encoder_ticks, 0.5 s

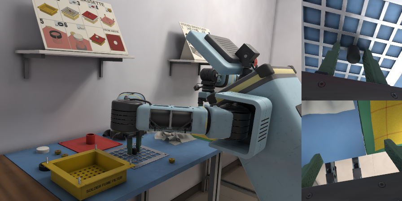R joints 141 43 -86 123 -70 96 -98, 402 -159 153, 0 0 -100, 0 -100 0, 110. L joints 127 49 -95 104 91 -86 55, 521 250 20, 0 0 -100, 1 -100 0, 41. Torso joints 302. Base. Camera -237 998 410, 66 -74 -15, -74 -67 4
3656,2536,1073,3452,1249,3143,935,110,3492,2608,962,3235,3088,1064,2678,41,302,0,0,2048

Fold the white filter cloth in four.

3656,2536,1073,3452,1249,3143,935,110,3491,2607,962,3233,3087,1065,2677,1,302,0,0,2048
